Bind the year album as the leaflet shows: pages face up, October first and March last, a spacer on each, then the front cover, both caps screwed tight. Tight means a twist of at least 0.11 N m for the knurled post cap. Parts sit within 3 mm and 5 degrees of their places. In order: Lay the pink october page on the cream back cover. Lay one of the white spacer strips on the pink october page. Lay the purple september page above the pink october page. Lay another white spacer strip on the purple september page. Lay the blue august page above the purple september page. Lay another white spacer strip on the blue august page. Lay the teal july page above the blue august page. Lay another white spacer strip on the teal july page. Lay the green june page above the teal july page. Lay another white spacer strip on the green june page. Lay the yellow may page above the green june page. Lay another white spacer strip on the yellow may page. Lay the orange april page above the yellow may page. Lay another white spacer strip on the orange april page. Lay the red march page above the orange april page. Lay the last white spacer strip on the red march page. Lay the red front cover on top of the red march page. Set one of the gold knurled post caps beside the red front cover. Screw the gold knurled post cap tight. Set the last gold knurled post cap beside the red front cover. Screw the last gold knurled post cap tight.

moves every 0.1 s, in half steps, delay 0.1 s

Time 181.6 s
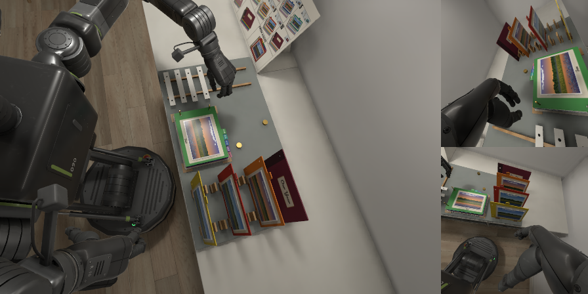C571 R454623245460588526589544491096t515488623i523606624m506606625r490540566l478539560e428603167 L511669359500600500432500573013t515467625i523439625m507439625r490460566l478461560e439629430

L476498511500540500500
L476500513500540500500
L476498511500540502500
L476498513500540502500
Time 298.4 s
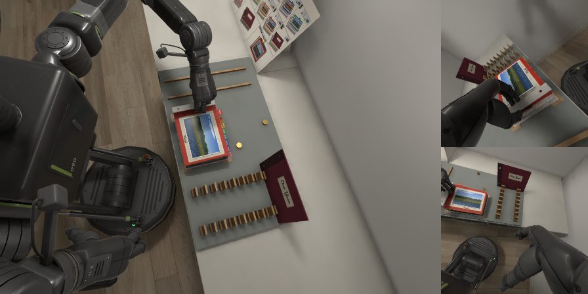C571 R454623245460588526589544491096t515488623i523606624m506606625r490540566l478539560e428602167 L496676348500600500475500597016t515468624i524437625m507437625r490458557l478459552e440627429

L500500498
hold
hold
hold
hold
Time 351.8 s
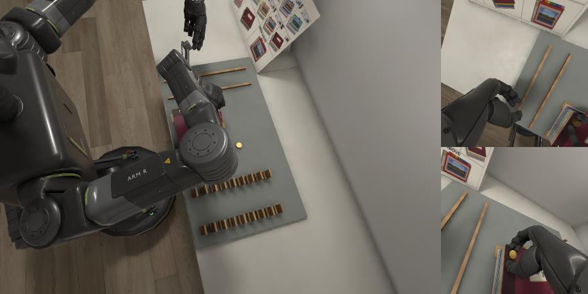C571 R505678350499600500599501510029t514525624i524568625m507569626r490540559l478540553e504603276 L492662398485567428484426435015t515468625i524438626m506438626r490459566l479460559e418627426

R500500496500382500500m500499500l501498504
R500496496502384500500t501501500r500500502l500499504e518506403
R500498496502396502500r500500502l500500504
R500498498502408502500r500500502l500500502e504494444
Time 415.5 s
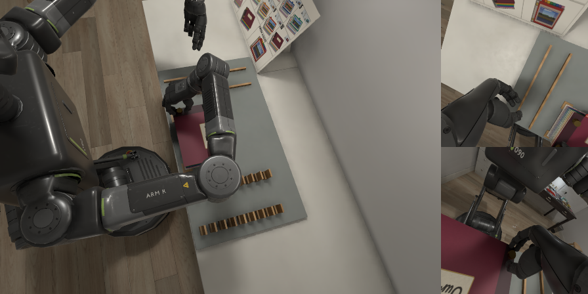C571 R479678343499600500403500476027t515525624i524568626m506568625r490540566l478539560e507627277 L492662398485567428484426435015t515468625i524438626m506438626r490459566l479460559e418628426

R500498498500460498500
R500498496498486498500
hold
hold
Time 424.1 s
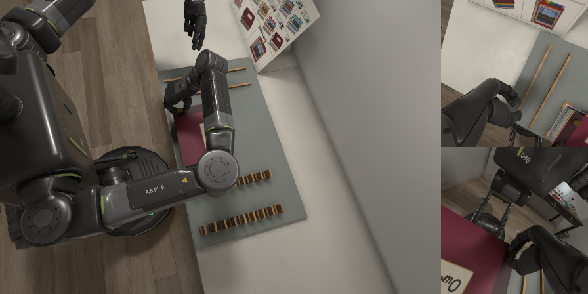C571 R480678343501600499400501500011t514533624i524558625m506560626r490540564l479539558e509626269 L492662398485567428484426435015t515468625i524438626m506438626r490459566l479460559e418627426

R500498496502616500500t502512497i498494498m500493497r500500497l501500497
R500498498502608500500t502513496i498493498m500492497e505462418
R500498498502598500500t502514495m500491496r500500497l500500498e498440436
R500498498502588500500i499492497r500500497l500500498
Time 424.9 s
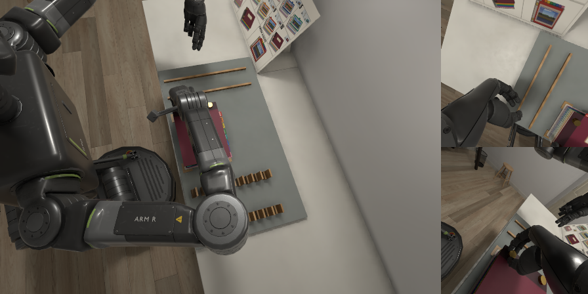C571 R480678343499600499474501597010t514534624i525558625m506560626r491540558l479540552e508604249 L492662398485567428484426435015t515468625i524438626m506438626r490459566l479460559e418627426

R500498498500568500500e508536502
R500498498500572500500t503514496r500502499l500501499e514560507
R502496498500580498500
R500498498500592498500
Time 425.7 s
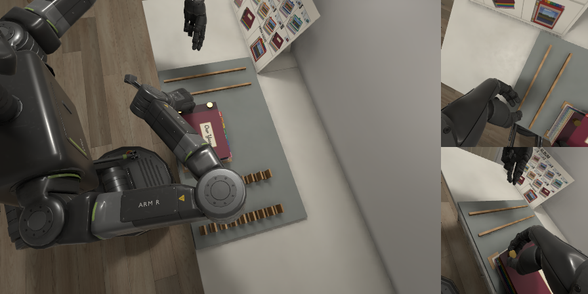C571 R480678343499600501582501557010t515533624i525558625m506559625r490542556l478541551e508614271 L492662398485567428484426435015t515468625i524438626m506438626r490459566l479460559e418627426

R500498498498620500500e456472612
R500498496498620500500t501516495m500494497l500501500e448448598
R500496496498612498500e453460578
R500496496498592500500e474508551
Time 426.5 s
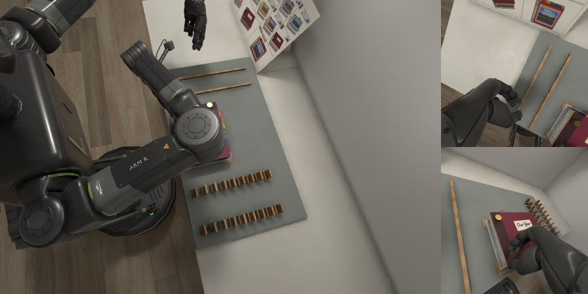C571 R480678343500600501581500442010t513533624i524557625m507560625r490543556l478542551e498614294 L492662398485567428484426435015t515468625i524438626m506438626r490459566l479460559e419627426

Rt504516495i498494498m499493497
Rt504514496
R500496496500498500500t501506498i499497499m500497499
R500496496500494500500t499500500i501500500m501500500
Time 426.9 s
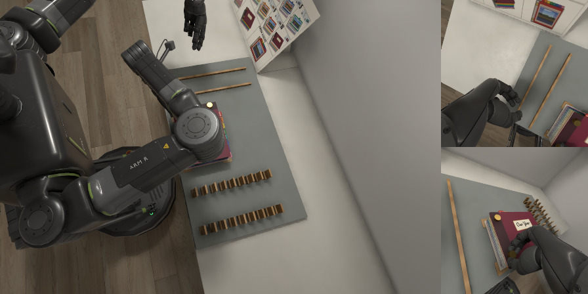C571 R480678343500600501581500442011t514533625i524558625m506559625r490543556l478542551e498613294 L492662398485567428484426435015t515468625i524438626m506438626r490459566l479460559e418627426

Rt499499500i500501500m501501500
Rt499499500i500502500m500502500
R500498498500484500500t500499500i500502500m500503500
R500498498500464500500t500497500i500504500m500504500e504480488
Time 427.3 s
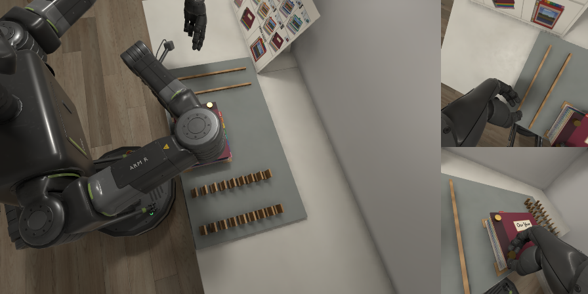C571 R480678343500600501583500445015t514530625i524559625m507561626r490543556l478542551e499613293 L492662398485567428484426435015t515468625i524438626m506438626r490459566l479460559e419627426

R500498498500434500500t500494499i500507500m500506500r500499502l501498502
R500498498500406500500t501495499i499507500r500498506l500499503e520468449
R498498496500386502500t501498500r500500505l501498505
R498498496502380502500r500499503l500499504e531478409
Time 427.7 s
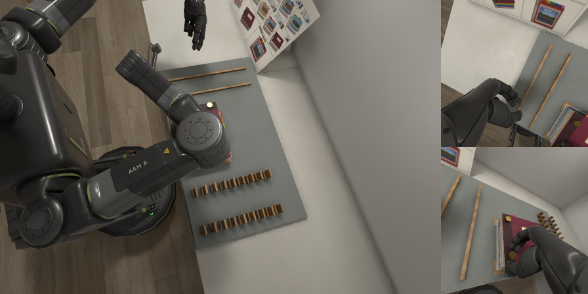C571 R480678343500600500600500494027t514525624i524567625m507567626r490541560l478541553e502607283 L492662398485567428484426435015t515468625i524438626m506438626r490459566l479460559e419627426

R498498496502382500500r500500502l500500502
R500498498502382500500r500500502l500500502e528492387
R500498498500384500500r500500502
R500496498500388500500r500500502l500500502
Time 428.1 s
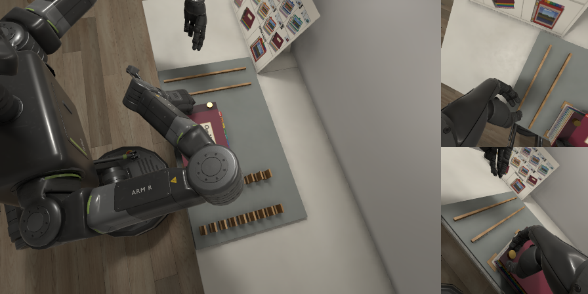C571 R480678343499600499572501570028t514525625i524568625m507568626r490541563l478540557e508605262 L492662398485567428484426435015t515468625i524438626m506438626r490459566l479460559e419628426

R498498498502400502500r500500502e507500418
R500498498502414502500
R500496498502428502500r500499501
R500498500500434502500l501499501
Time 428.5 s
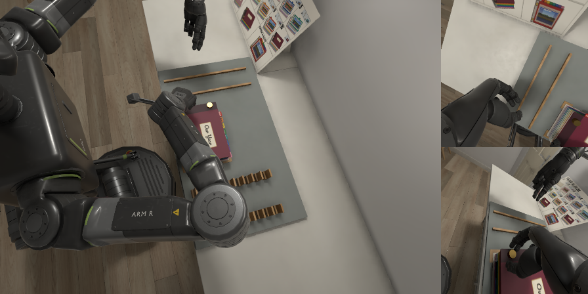C571 R480678343500600499512501599028t514525625i524568625m507568626r490541565l478540559e508604250 L492662398485567428484426435015t515468625i524438626m506438626r490459566l479460559e418627426

R502498500500434502500
R500496502502436500500e512544490
R500498500502436500500
R500500496500430500500
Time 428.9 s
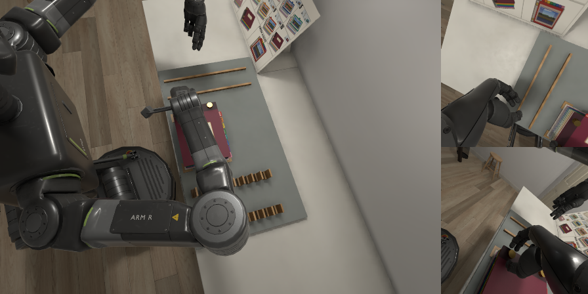C571 R480678343500600499468501595028t514525625i524568625m507568626r490540566l479539560e509610249 L492662398485567428484426435015t515468625i524438626m506438626r490459566l479460559e418627426

R500498496500420500500
R496498498500410502500
R496498500500396502500
R498498500500388500500e493536588
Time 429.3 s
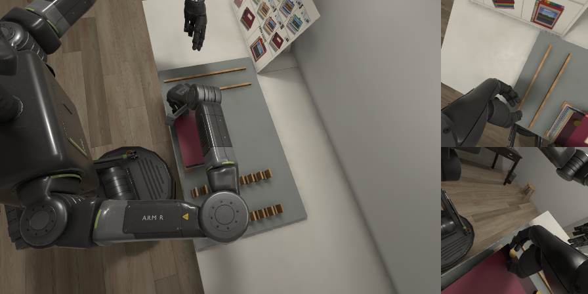C571 R480678343500600499421501562028t514525625i524568625m507568626r490540566l479539560e511623257 L492662398485567428484426434015t515468625i524438626m506438626r490459566l479460559e418627426

R498498498502382500500
R498498498500382500500e478506605
R498500498500400498500
R500498498500424498500
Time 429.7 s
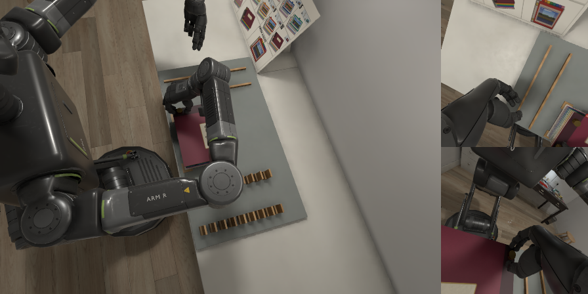C571 R480678343499600500401499486028t514525625i524568625m507568626r490540566l479539560e507626276 L492662398485567428484426435015t515468625i524438626m506438626r490459566l479460559e418628426

R500498496500454498500
hold
hold
hold
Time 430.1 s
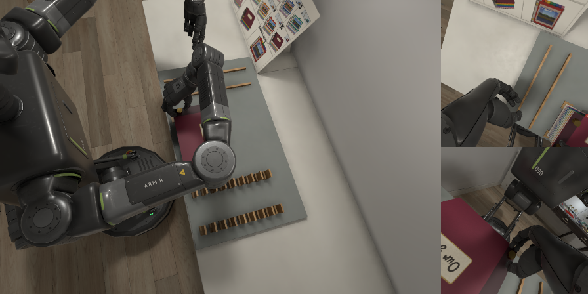C571 R480678343500600500409500459028t514525625i524568625m507568626r490540566l479539560e506626281 L492662398485567428484426435015t515468625i524438626m506438626r490459566l479460559e418627426

hold
R500498500500502500500t501506500i500496500m500495500
R500498500500506500500m500494500
Rt500506500i500496500m500494500
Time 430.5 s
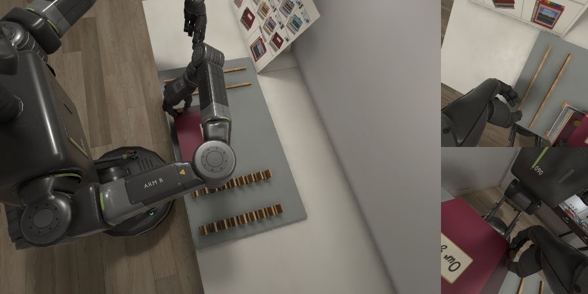C571 R480678343500600500408500461020t515530625i524565625m507564626r490540566l479539560e506626281 L492662398485567428484426435015t515468625i524438626m506438626r490459566l479460559e418627426

Rt500505500i500496500m500494500
Rt500505499i500496500m500499499
R500498498500504500500t500500499i500495500
R500498498500520500500i500497500e504494488
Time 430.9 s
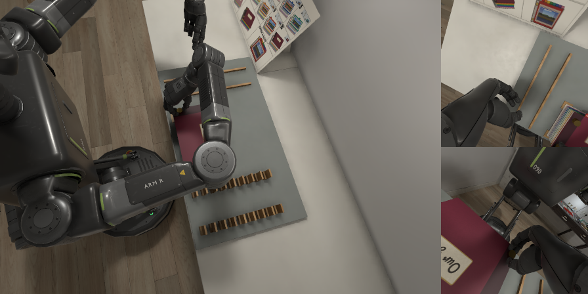C571 R480678343500600500407500462015t515532625i524561626m507562625r490540566l479539560e506626281 L492662398485567428484426435015t515468625i524438626m506438626r490459566l479460559e418628426

R498498498500544500500t500507498i499498499m499495499
R500498496500576498500t501512497i499497498m499493498r500500497l500500497
R500500496500602500500t501510498l501500497e523498413
R500498498502614500500t501511498i499496499r500500497
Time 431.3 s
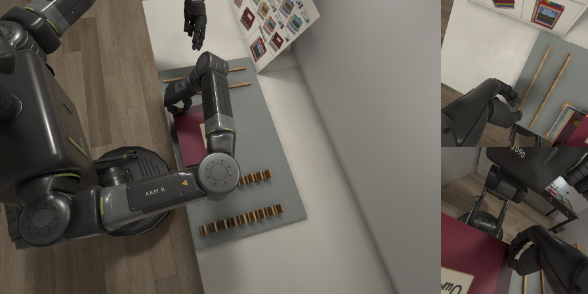C571 R480678343501600499401501510011t515534624i524561625m506560625r490540564l479539557e509626269 L492662398485567428484426435015t515468625i524438626m506438626r490459566l479460559e418627426

R498498498502616500500t501512497i499495498m500495498r500500497l501501497e514474401
R498498498502608500500t501513496i499493498m500494498
R498498498502598500500t502514496r500500497l500500498e498440438
R500498500502586500500t502514495r500500497l500500498e491426462
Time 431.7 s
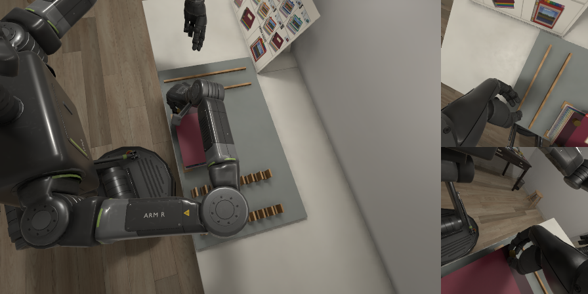C571 R480678343501600499435501576011t514534624i524560625m506559625r490540560l479540554e511618252 L492662398485567428484426435015t515468625i524438626m506438626r490459566l479460559e418628426

R500498500502574500500l500500498
R498498500502566502500m500493497r500501498l500501498
R498498500500562502500
R498498500500564502500e492474506 Le500500500
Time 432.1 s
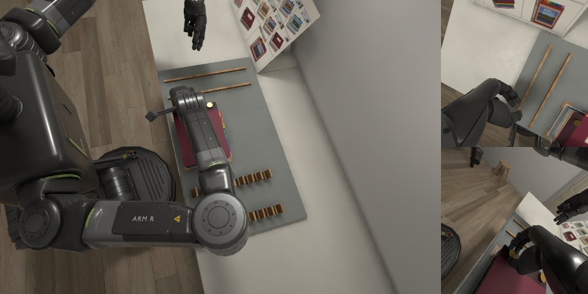C571 R480678343500600499478501598011t515534624i524560625m506559625r491540558l479540552e508604250 L492662398485567428484426435015t515468625i524438626m506438626r490459566l479460559e418628426

R498498500500566500500r499501499l500501499e506524502
R498498500500570500500e514560507
R500498500500576500500
R500498500500590500500t503515495r500501499
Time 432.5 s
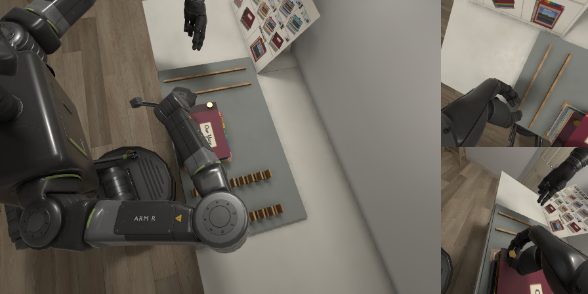C571 R480678343499600499526501597011t514534624i524559625m506559625r490541557l478541551e509610251 L492662398485567428484426435015t515468625i524438626m506438626r490459566l479460559e418627426

R500498500500604498500
R500498500500614498500
R500498500500618498500e480504617
R500498500498620498500
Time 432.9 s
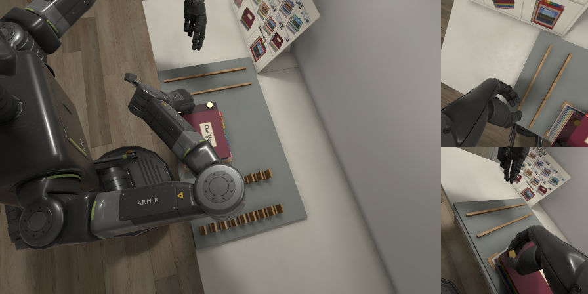C571 R480678343498600501585501552011t514534624i524559625m506559625r490542556l478541551e508612270 L492662398485567428484426435015t515468625i524438626m506438626r490459566l479460559e418627426

R500498500498618498500e462494612
R500498500498620500500e452464600
R502496498498618500500e451462584
R500496498498596498500e472504555
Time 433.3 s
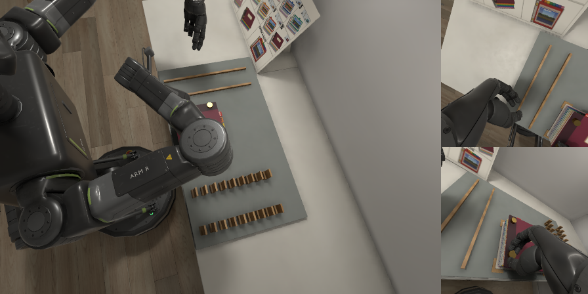C571 R480678343499600502596501473011t514533624i524559625m506559625r490542556l478541551e500608289 L492662398485567428484426435015t515468625i524438626m506438626r490459566l479460559e418627426

R500496498498572500500
R502498496498540500500e497528516
R502498496498516500500t505516495i499496499r500501499
hold
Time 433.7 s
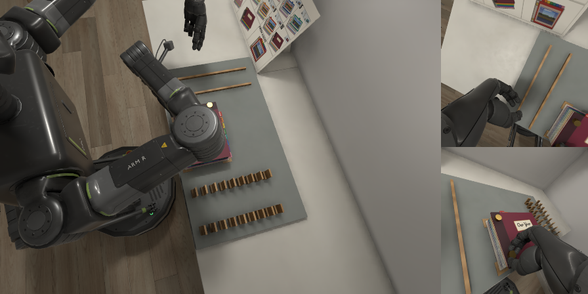C571 R480678343500600501582500443011t514533624i524559625m506559625r490542556l478541551e498612294 L492662398485567428484426435015t515468625i524438626m506438626r490459566l479460559e419627426

hold
hold
R500498498500500500500
hold
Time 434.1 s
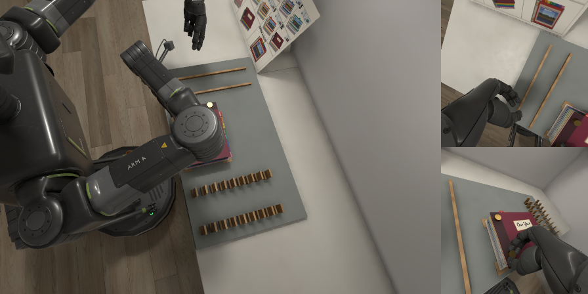C571 R480678343501600501582500443011t514534624i524559625m506559625r490543556l478541551e498612294 L492662398485567428484426435015t515468625i524438626m506438626r490459566l479460559e419627426

hold
hold
R502498498498498502500t503509497i499497499m500496498
R502496496498496502500t500502500i500499500m500499500
Rt500499500i500501500m500501500
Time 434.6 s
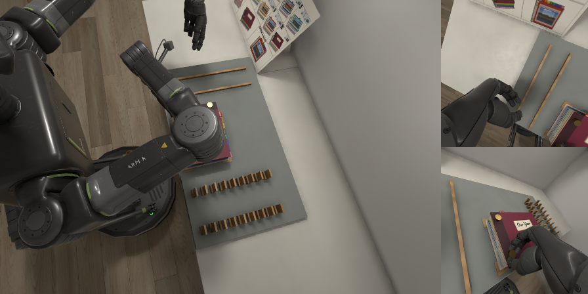C571 R480678343500600501583500444012t514533624i524559625m506560625r490543556l478541551e498612293 L492662398485567428484426435015t515468625i524438626m506438626r490459566l479460559e419627426

R502498496500496500500t500499500i500502500m500502500
R500498498500480500500t501499500i500503500m500502500
R500498498500458500500t501499500i500503500m500503500e501470486
R498498496498424500500t501495499i500506500m500507500r500498502l500499501e505446468
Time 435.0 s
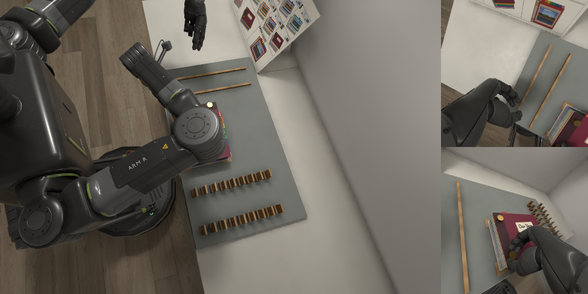C571 R480678343500600501590500457017t514530625i524562625m506562625r490543556l478541551e499610292 L492662398485567428484426435015t515468625i524438626m506438626r490459566l479460559e418627426

R498498496498398500500t501494499m500506500r500499503l500499503
R498496496500384502500t500496500r500498507l501497504
R500498496500384502500t500499500l501499505
R500498496500382500500
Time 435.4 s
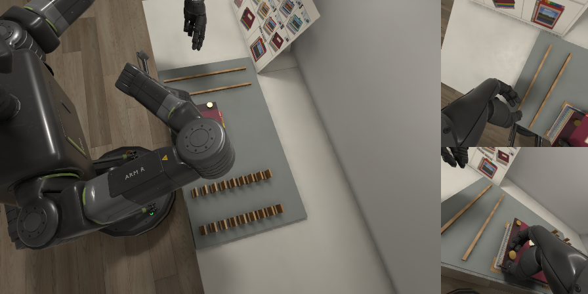C571 R480678343499600500595501531028t515525624i524567625m506568625r490540562l479539555e503603278 L492662398485567428484426435015t515468625i524438626m506438626r490459566l479460559e418627426

R498498498500382500500t500501500r500500502l500500502
R498498498502384502500r500500502l500500502e522508387
R500498498502388502500r500500502
R500498496502402502500r500500502l500500502
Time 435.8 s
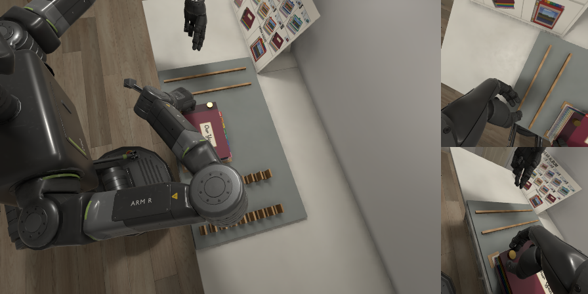C571 R480679343499600499542501591027t515526624i524567625m506568625r490540565l479539558e508604256 L492662398485567428484426435015t515468625i524438626m506438626r490459566l479460559e418627426

R500496498502422502500e498488458
R500498500502432502500
R500498500502434500500
R502498500502436500500e506520492
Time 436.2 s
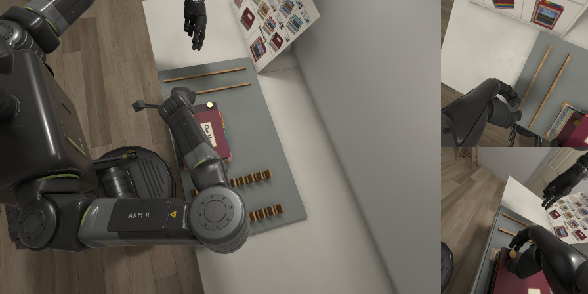C571 R480679343500600499491501600027t515526624i524567625m506568625r490540566l478539560e507601250 L492662398485567428484426435015t515468625i524438626m506438626r490459566l479460559e418627426

R502496500500438500500e516558489
R500498498500438500500
R500498496500428500500
R498498496500416500500
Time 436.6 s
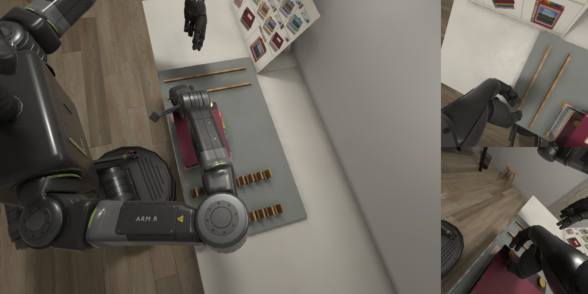C571 R480678343500600499449501586027t515526624i524567625m506568625r490540566l478539560e510613250 L492662398485567428484426435015t515468625i524438626m506438626r490459566l479460559e418627426

R496498498500406502500
R496498500500394502500e499546574
R498500500500386500500
R498498500500382500500e482516605
